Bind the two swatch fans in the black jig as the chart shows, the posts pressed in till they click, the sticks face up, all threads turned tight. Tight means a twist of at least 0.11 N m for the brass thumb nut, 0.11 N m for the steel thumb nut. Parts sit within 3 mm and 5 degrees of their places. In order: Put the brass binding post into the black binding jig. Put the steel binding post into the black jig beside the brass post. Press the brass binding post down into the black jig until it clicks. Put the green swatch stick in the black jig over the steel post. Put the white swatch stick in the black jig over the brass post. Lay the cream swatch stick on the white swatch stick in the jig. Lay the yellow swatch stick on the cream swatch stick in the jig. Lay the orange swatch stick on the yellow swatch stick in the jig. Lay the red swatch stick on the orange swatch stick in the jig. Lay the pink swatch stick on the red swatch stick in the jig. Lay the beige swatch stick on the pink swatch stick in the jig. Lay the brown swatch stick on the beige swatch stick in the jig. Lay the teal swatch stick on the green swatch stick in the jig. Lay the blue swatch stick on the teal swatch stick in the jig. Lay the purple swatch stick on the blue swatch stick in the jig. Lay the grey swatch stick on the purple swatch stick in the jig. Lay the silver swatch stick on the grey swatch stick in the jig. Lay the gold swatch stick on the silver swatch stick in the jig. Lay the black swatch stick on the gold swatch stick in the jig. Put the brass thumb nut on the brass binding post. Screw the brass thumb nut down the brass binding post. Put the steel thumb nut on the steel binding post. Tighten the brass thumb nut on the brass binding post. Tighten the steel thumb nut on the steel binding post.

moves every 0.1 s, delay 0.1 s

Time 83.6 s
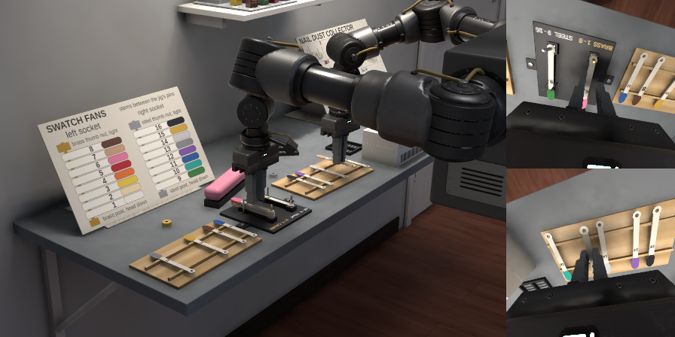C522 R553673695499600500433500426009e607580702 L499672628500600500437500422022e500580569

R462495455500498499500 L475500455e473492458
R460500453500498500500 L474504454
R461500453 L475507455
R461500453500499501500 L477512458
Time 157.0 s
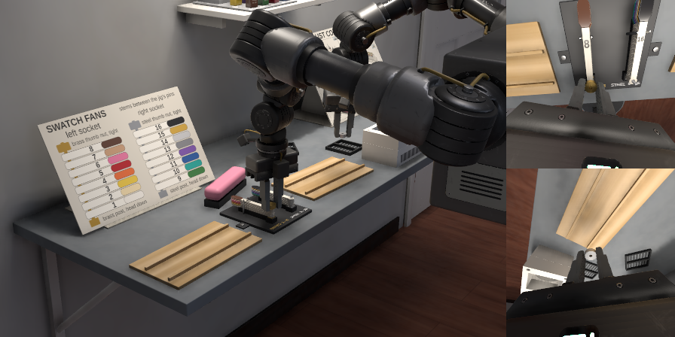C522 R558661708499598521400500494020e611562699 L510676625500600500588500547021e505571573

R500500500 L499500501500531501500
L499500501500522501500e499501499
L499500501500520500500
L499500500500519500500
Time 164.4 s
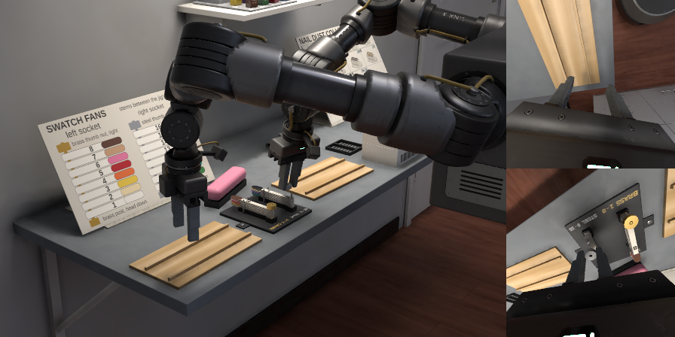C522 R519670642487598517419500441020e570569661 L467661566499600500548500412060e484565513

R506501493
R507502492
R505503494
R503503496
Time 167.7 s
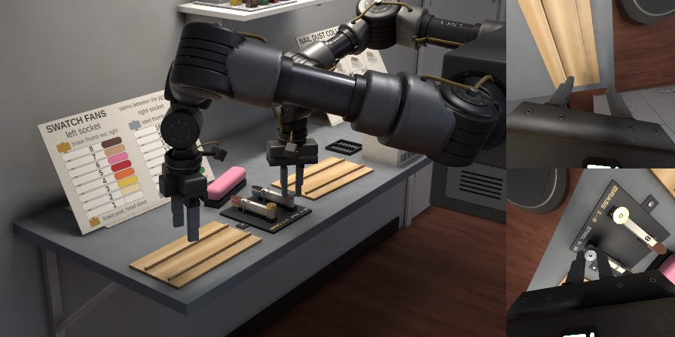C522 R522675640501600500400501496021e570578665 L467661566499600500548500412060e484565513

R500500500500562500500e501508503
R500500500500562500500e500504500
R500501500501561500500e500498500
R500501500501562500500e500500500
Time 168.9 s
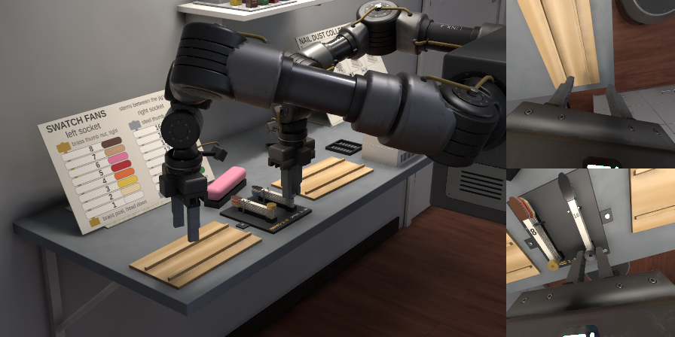C522 R521675640500600500577500563021e571582667 L467661566499600500548500412060e484565513

R500501501500562500500e500500500
R500501501500562500500e500500500
R500501501501562500500e499499498
R500501500501562500500e500499500
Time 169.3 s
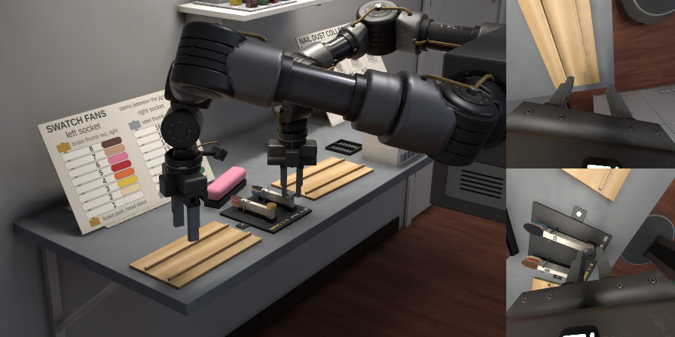C522 R521675640500600500597500475021e571582667 L467661566499600500548500412060e484564514

R501501500501561500500e500500500
R500501500500561500500e500499500
R500501501500562500500e500501500
R500500501500562500500e500502500
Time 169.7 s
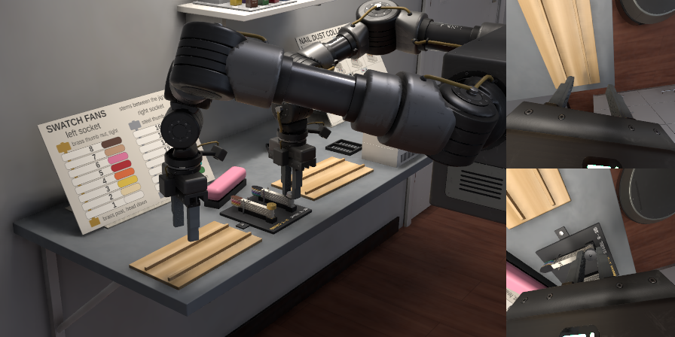C522 R521675640500600500547500412021e571581667 L467661566499600500548500412060e484565513

R500500500500563500500e501505502
R500500500500556500510
R500500500500527500508
R500500500500493500500
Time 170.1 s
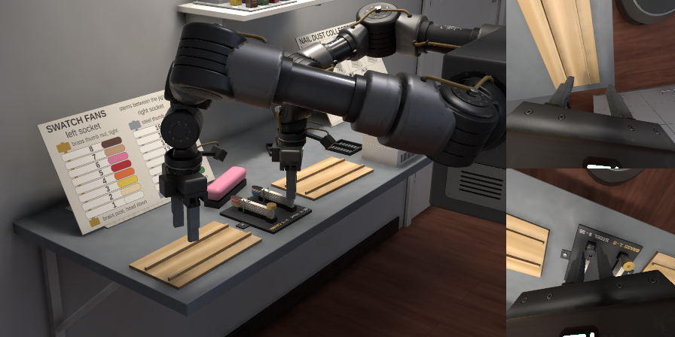C522 R522675640501600500481500402025e571584667 L467661566499600500548500412060e484565513

R500500500500463500500e499490498
R500500500500448500500
R500500500500442500500e498483494
R501500500499441500500
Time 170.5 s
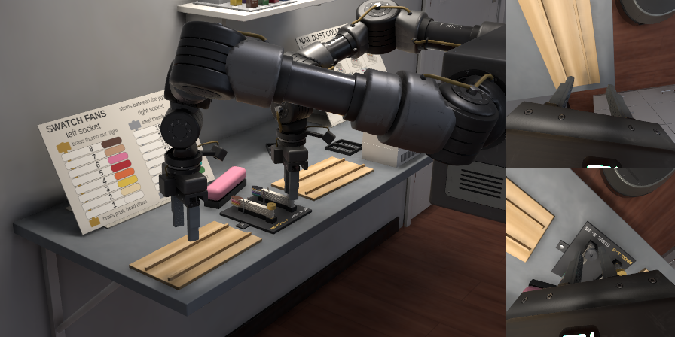C522 R521675640501600500530500405029e570581666 L467661566499600500548500412060e484564514

R500499500499441500500
R500499500500441500500e498483492
R501500500500440500500
R501499500500441500500
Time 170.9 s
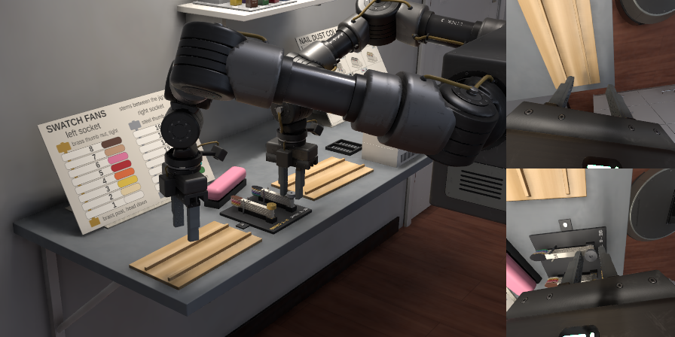C522 R521675640501600500589499455029e570575664 L467661566499600500548500412060e484565513

R500500500499441500500e499491495
R500500500499441500500e500495498
R500500501499441500500e500499500
R500500500500441500500e501501502
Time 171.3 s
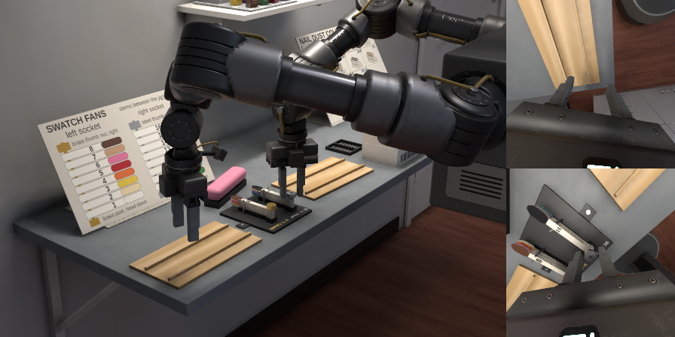C522 R522675640501600500591499542029e569571661 L467661566499600500548500412060e484564513

R500500500500440501500
R500500500500440500500e500501500
R500499500499440500500e501501502
R500500500499440500500e501501502
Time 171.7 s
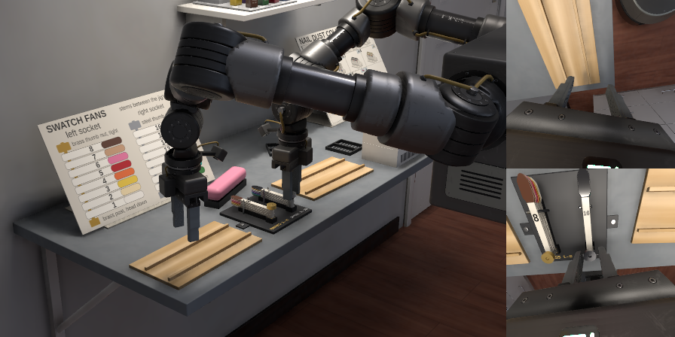C522 R522675640501600500532500595029e569571661 L467661566499600500548500412060e484565513

R500500500499441500500e500500500
R500500500500441500500e500499499
R500499500500441500500e500500500
R500499500500440500500e500499500
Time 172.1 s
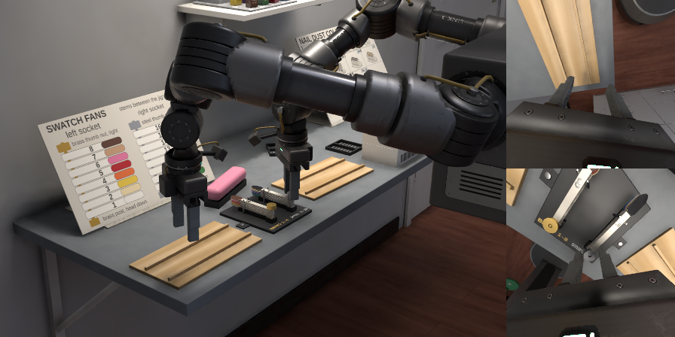C522 R521675640501600500455500589029e569571661 L467661566499600500548500412060e484565513

R500500500499440500500e500501501
R500501500499441500500e500500500
R500500500499441500500e500500500
R501499500500441500500e501499501
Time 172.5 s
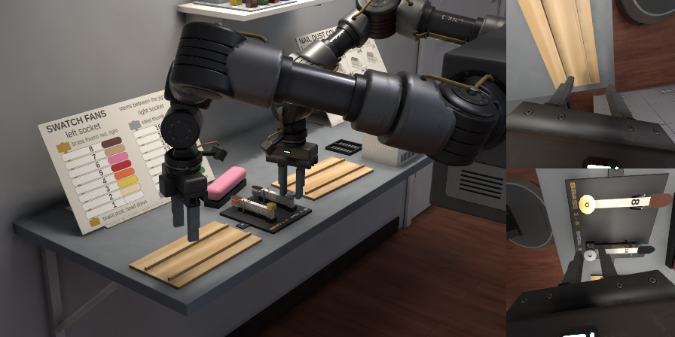C522 R521675640501600500408501539029e569571661 L467661566499600500548500412060e484564514

R501499500500440500500
R501500500500444500500e499493495
R500500500500462500500
hold
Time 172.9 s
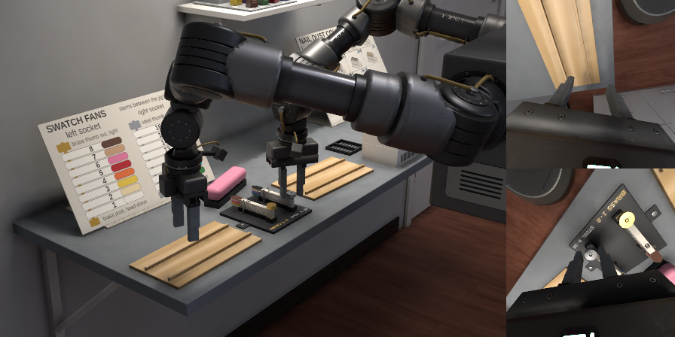C522 R522675640500600500407500464029e569569660 L467661566499600500548500412060e484565513

hold
hold
R500500500500512500488
R500500500500525500500
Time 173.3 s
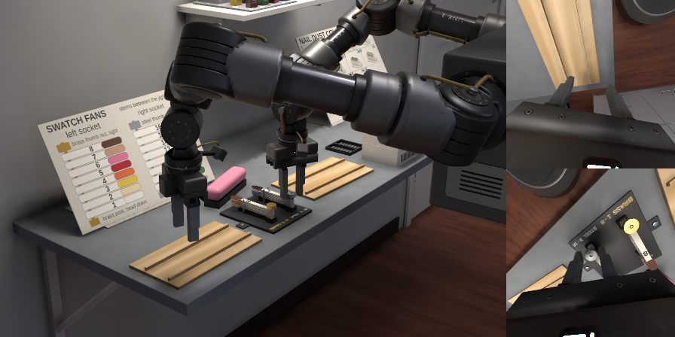C522 R522675640501600500409501459029e569569660 L467661566499600500548500412060e484564513

R500500500500541500500
R500500500500552500500
R500500501500559500500
R500500501501561500500
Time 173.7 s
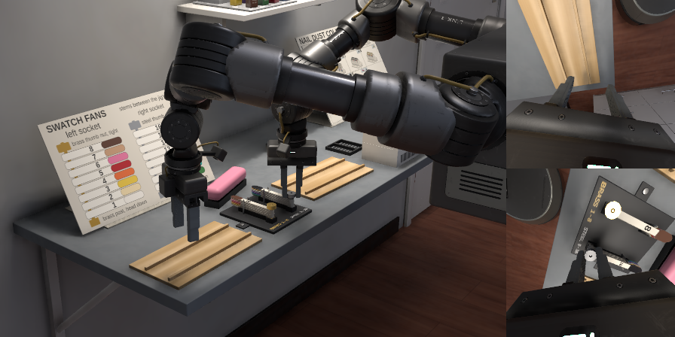C522 R522675639501600500403501525020e570574663 L467661566499600500548500412060e484565513

R500500501501561500500
R500500500501561500500
R500500500500561501500
R500500500500561501500
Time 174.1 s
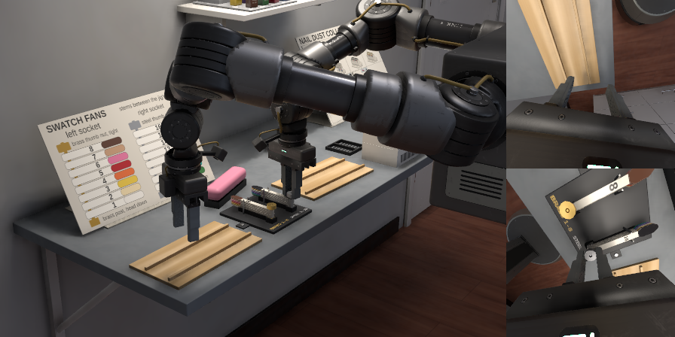C522 R522675640501600500452500588020e570580666 L467661566499600500548500412060e484564513

R500500500500561500500e501506503
R500500500501561500500e499500498
R500500500501560500500e499498498
R501500500501561500500e500500500
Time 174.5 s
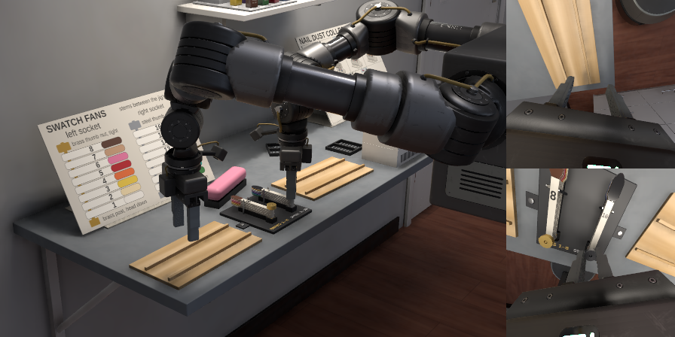C522 R521675640500600500522500598020e571582667 L467661566499600500548500412060e484564514

R500500500500561500500e500501500
R500501500500561500500e500499500
R500500500500561500500
R500500500501561500500e500501501
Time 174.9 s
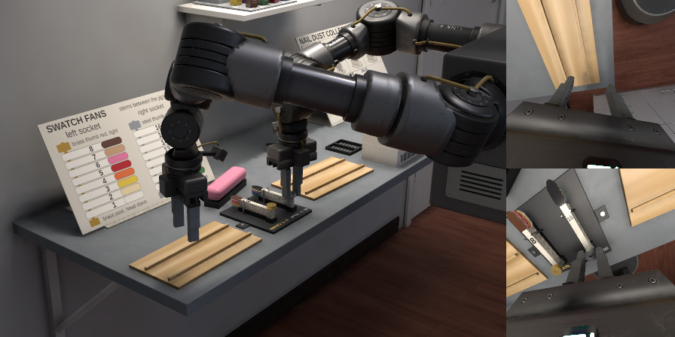C522 R522675640500600500591500542020e571582667 L467661566499600500548500412060e484564513

R500500501500561500500e500499500
R500500501500561500500e500496499
R500500500500561500500e500499500
R500500500501561500500e499501498
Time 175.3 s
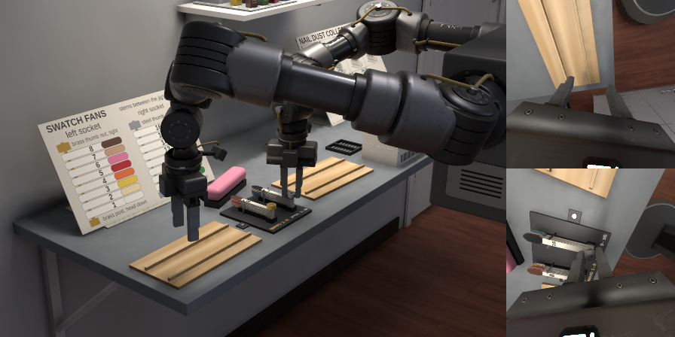C522 R522675640500600499596500472020e571582667 L467661566499600500548500412060e484564514

R500500500501561500500e499498498
R501501500500561500500
R501501500500560500500e500500500
R500501501500561500500e500501500
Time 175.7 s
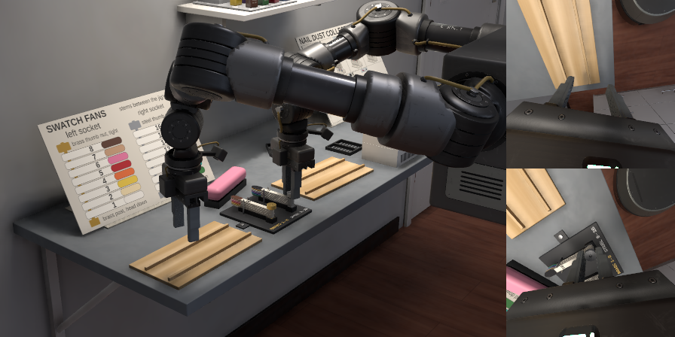C522 R522675640500600500536500407020e571583667 L467661566499600500548500412060e484565513

R500500500500561500500e499497498
R500500500500555500509
R500500500500527500500
R500501501500493500500
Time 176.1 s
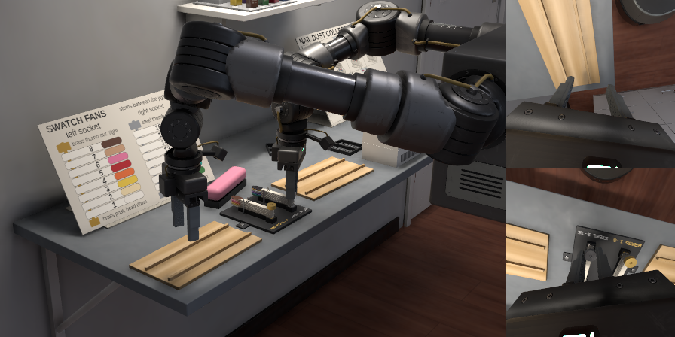C522 R521675640500600500471500404027e571582667 L467661566499600500548500412060e484564514

R500500500500462500500
R501499499500446500500e499485496
R500499500500439500500
R500499501500439500500
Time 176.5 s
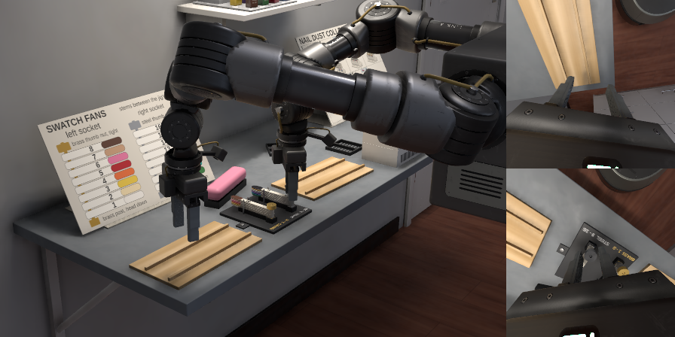C522 R522675640500600500521500402029e570581666 L467661566499600500548500412060e484564514

R500500500499439499500e498483492
R501500500499438500500
R501500500500438500500
R501499500500438500500
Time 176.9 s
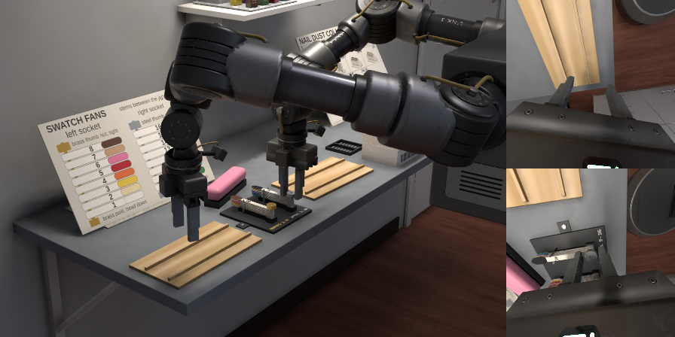C522 R522675640501600500586499449029e570574663 L467661566499600500548500412060e484565513

R500499500500438500500e499493496
R500500500500439500500e500499500
R500500501499438500500e500501501
R500500500499438500500e500500500
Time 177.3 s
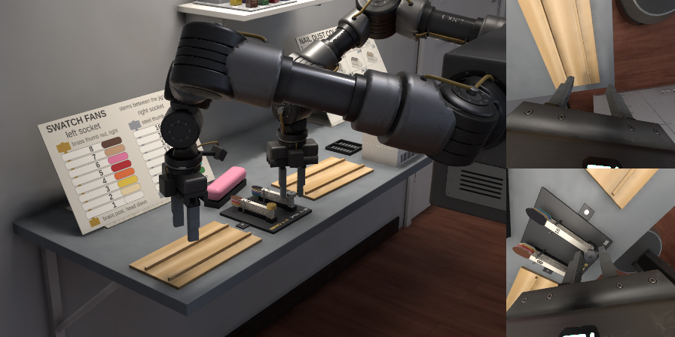C522 R522675640501600500596499529029e569571661 L467661566499600500548500412060e484564513

R500500500500438500500e500501500
R500500500500438500500e500501500
R500500500500438500500e501499501
R500499500499438500500e501498501
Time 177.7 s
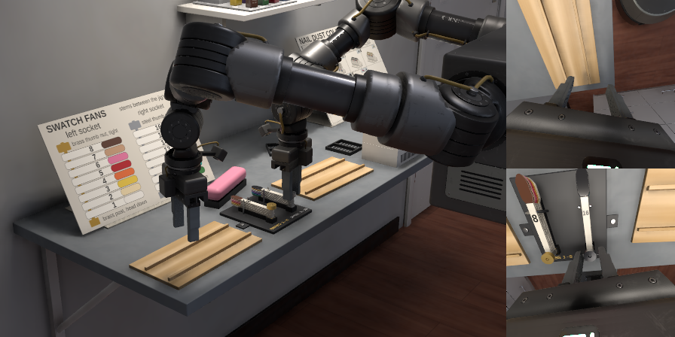C522 R522675640501600500542499591029e569571661 L467661566499600500548500412060e484565514

R500500500499438500500e500500500
R500500500499438500500e500500500
R500500500500438500500e501499501
R501500500500438500500e500500500
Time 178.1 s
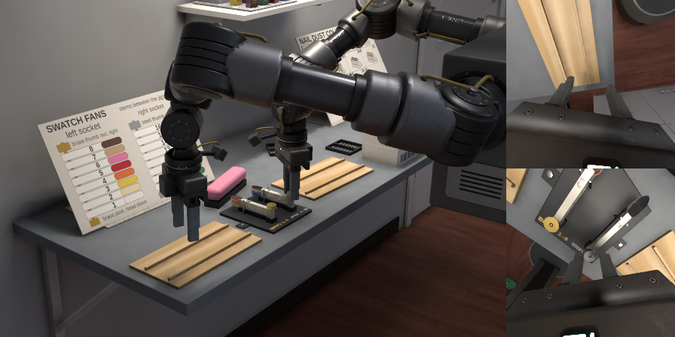C522 R521675640501600500461501592029e569571661 L467661566499600500548500412060e484565513

R500500500500438500500e501501502
R500500500499439500500
R500500500499439500500e500499500
R500499500500438500500
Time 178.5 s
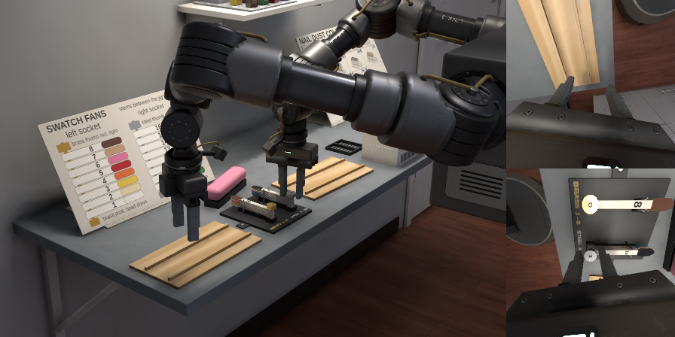C522 R522675640501600500403501524029e569570661 L467661566499600500548500412060e484564513

R500499500500438500500
R500499501500442500500
R501500500499461500500
R501500500499482500500
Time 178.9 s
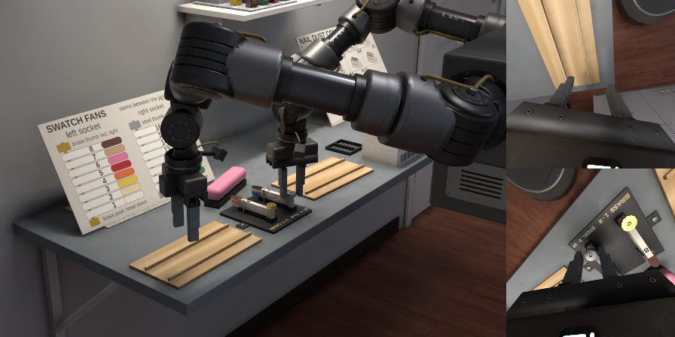C522 R521675640500600500412500453029e569567658 L467661566499600500548500412060e484564513

hold
R500500500
hold
R500500499501507500489
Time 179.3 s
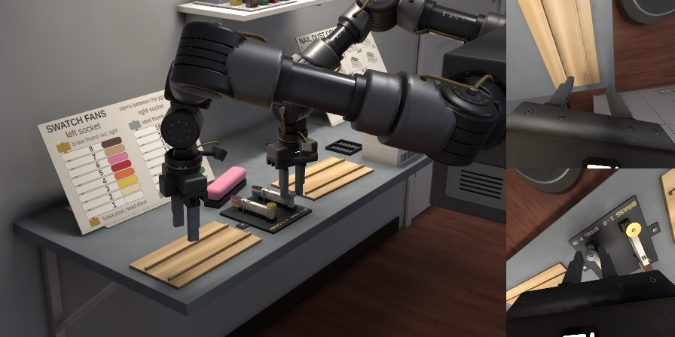C522 R522675640500600500414500450029e569567658 L467661566499600500548500412060e484564514

R500500500501518500500
R500500500500533500500
R500500501500548500500
R500500500500557500500
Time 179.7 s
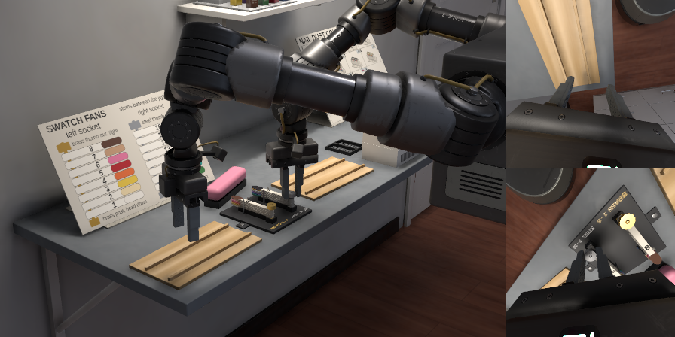C522 R522675640500600500403500478020e569568659 L467661566499600500548500412060e484564513

R500500500500561500497
R500500500500562500500
R500500500501562500500
R500500500501561500500
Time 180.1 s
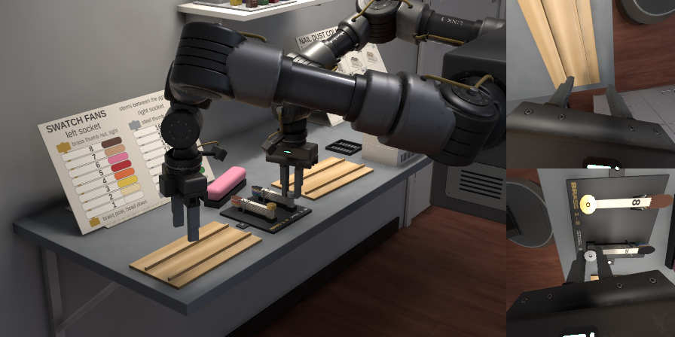C522 R522675640501600500417501556020e570574663 L467661566499600500548500412060e484564513

R500500500501561500500
R500501500500561500500
R500501500500562501500
R500501500500561501500e502507504
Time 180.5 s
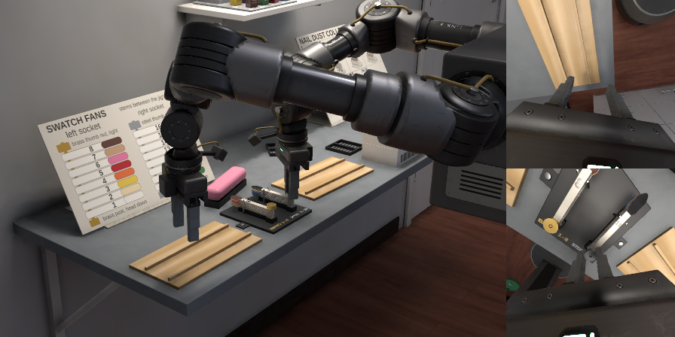C522 R522675640501600500485500599020e570580666 L467661566499600500548500412060e484564513

R500500500501561500500e500502501
R500500500501561499500e499498499
R500500500501561500500e499498498
R500500500500561500500e500498500
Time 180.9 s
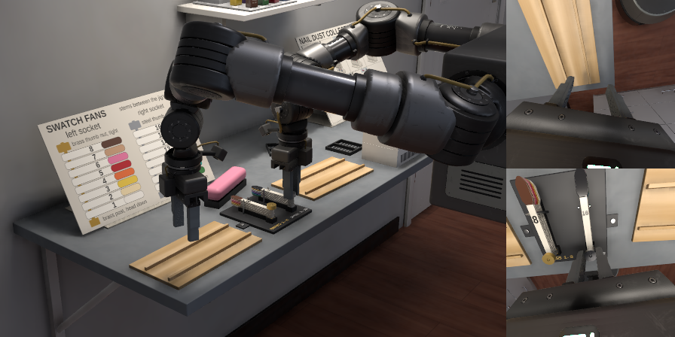C522 R522675640501600500570500572020e571582667 L467661566499600500548500412060e484565513

R500500500500561500500e500499500
R500500500500562500500e500501500
R500500500501561500500e500501500
R500500500501562500500e500500500
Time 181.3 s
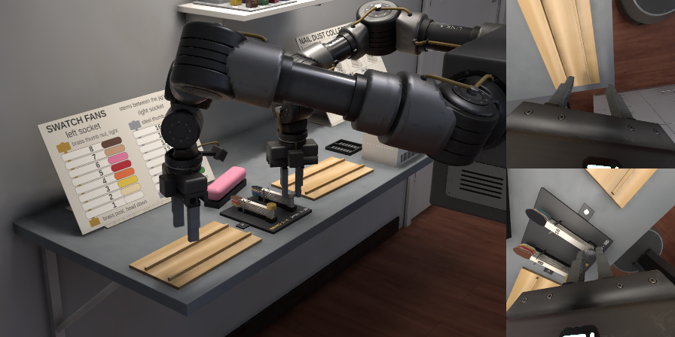C522 R522675640500600500600500508020e571582667 L467661566499600500548500412060e484565514

R500500500500562500500e500500500
R500500500500561500500e500500500
R500500501500561500500e500500500
R500500501501562500500e500500500
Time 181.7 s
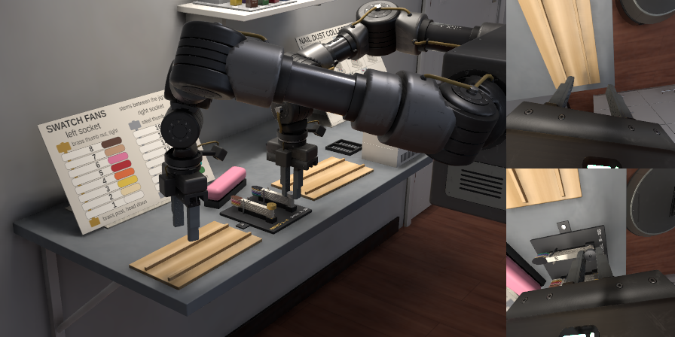C522 R522675640500600500566500425020e571582667 L467661566499600500548500412060e484564514

R500500501501562500500e500500500
R500500500500561500500e500500500
R500500500500562500500
R500500500500544500509
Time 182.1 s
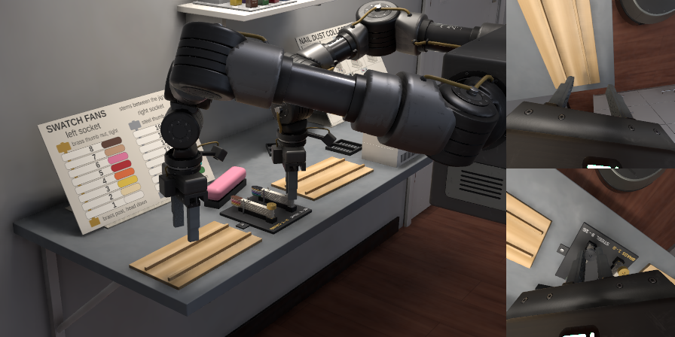C522 R521675640501600500489500401020e571583667 L467661566499600500548500412060e484564514

R500500500500510500500
R500500500500476500500
R500500500500453500500e499487497
R501500500500442500500
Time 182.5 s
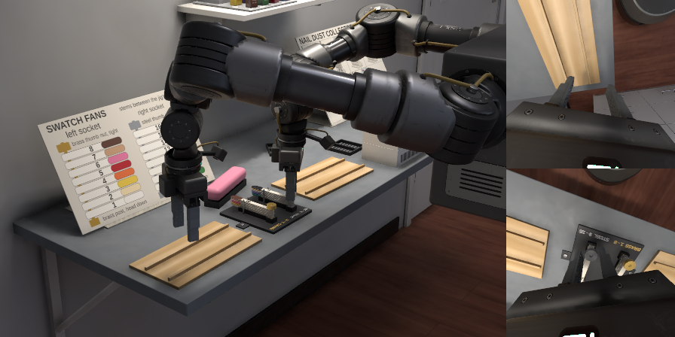C522 R521675640501600500494500400029e571584667 L467661566499600500548500412060e484564514

R500499500500438500500
R500499500499438500500e498482493
R500500500499438500500
R501500500500438500500
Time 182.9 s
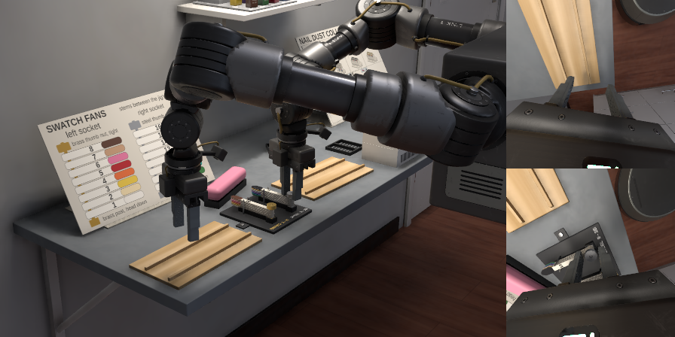C522 R521675640501600500576499435029e570576664 L467661566499600500548500412060e484564513

R501500500500438500500
R500499500499438500500
R500499500499438500500e500492497
R500500500499439500500e500498499
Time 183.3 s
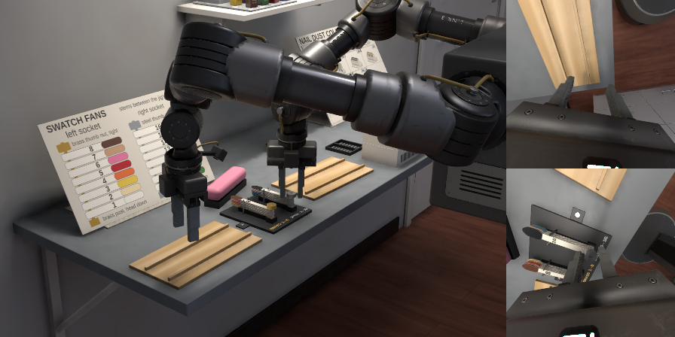C522 R522675640501600500599499513029e569571661 L467661566499600500548500412060e484564514

R500500500500438500500e501502502
R500500501500439500500
R500500500500438500500e500500500
R500500500499438500500e501500502
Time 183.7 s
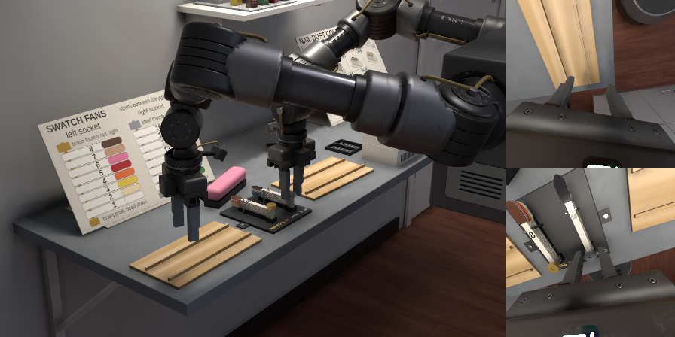C522 R521675640501600500557499582029e569571661 L467661566499600500548500412060e484565514

R501500500499438500500
R500500500499438500500e500498499
R500500500500438500500e501502502
R500499500499438500500e501503503
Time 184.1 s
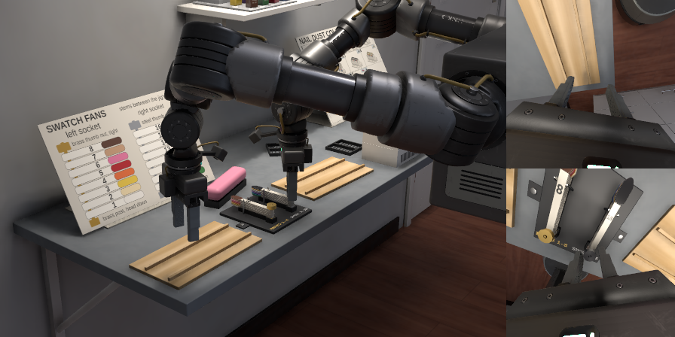C522 R521675639501600500478500597029e569571661 L467661566499600500548500412060e484565514

R500499501500439500500e501499501
R500500500499438500500e500500500
R500500499499439500500e500500500
R500500500499438500500e500499500
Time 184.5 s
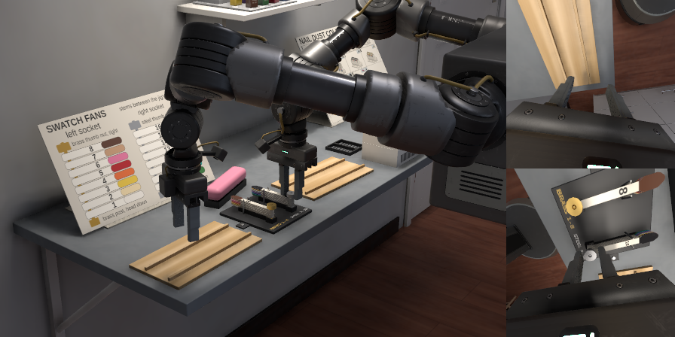C522 R521675640501600500413501549029e569571661 L467661566499600500548500412060e484565513

R500500500500438500500e500500500
R501500500500438500500
R501500500500439500500
R500499500500451500500
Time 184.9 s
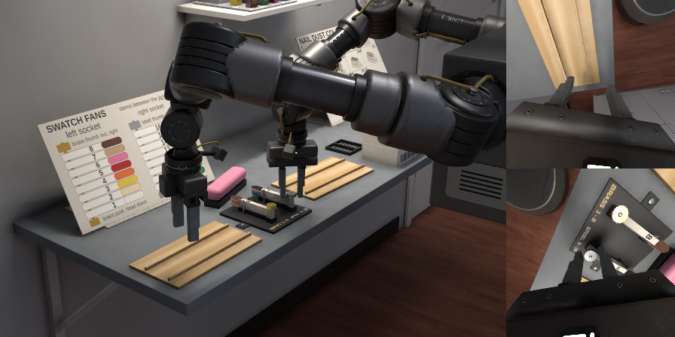C522 R522675640500600500405501469029e569569660 L467661566499600500548500412060e484565513

R500500500499473500500
R500500500499491500500
hold
hold
